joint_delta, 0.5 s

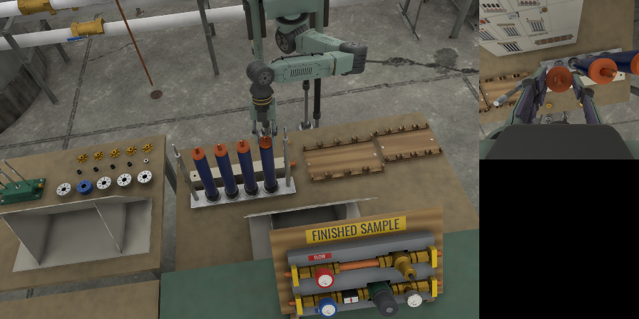R joints -31 105 71 100 -96 -99 -62, 722 -186 1001, 24 -5 -97, -18 -98 0, 45. Torso joints 613. Base. Camera 1563 -223 2007, -61 -5 -79, 10 99 -13

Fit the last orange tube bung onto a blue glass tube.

R499494503506505502497491 B500500500
